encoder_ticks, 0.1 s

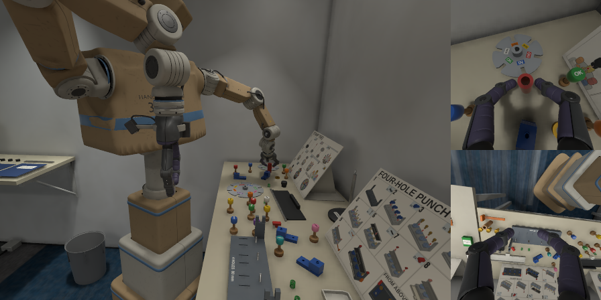R joints 129 32 -126 120 -63 21 48, 345 -249 1089, 1 0 -100, -57 82 0, 40, tips 0 -29 146, 0 28 147. L joints 60 69 -122 74 -50 -36 -59, 165 734 831, -17 67 -72, 97 25 0, 31, tips 0 23 146, 0 -24 147. Torso joints 600. Base. Camera 698 -584 1291, -53 81 -26, 83 55 1
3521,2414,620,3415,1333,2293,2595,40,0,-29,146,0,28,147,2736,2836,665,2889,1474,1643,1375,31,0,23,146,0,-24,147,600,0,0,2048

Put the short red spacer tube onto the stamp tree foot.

3521,2414,620,3415,1333,2293,2595,40,0,-29,147,0,28,147,2736,2836,665,2889,1474,1643,1375,26,0,21,146,0,-21,147,600,0,0,2048
